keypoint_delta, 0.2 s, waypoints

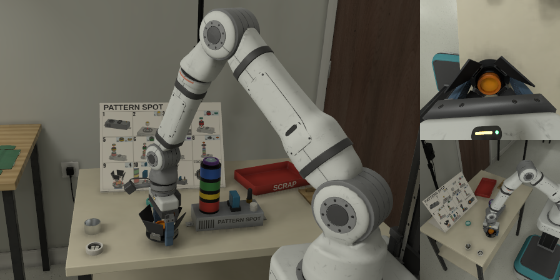R -103 637 1018, 0 100 0, -41 0 91, 85. Base. Camera 666, 1 34 94, 100 -4 0

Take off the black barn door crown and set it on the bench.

R502516500493501510502500492 B500500500
